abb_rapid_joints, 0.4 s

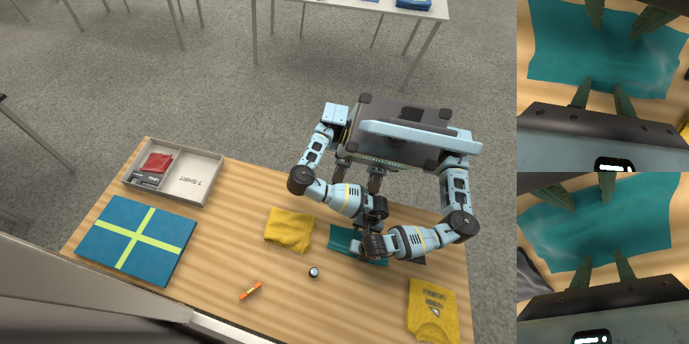R joints 129 16 -96 110 86 -84 96, 443 -6 36, 13 1 -99, -2 -100 -1, 40. L joints 125 6 -93 72 100 -91 -115, 536 -6 33, -15 1 -99, 2 100 1, 40. Torso joints 312. Base. Camera 939 -294 1136, -51 -18 -84, -31 95 -2
T_ROB_R: MoveAbsJ [128.8,16.0,-96.2,110.4,85.8,-83.9,95.7], vmax, fine, tool0;
T_ROB_R: g_MoveTo 40.2;
T_ROB_L: MoveAbsJ [124.6,6.5,-93.3,72.5,99.8,-91.3,-115.2], vmax, fine, tool0;
T_ROB_L: g_MoveTo 40.3;
Set_torso [311.8];
Set_base [0.0,0.0,0.0];

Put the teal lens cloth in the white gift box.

T_ROB_R: MoveAbsJ [128.5,16.0,-96.5,110.4,85.2,-83.6,95.7], vmax, fine, tool0;
T_ROB_L: MoveAbsJ [124.2,6.5,-93.4,72.5,99.5,-90.9,-115.2], vmax, fine, tool0;
Set_torso [312.9];
Set_base [-0.1,0.1,0.0];
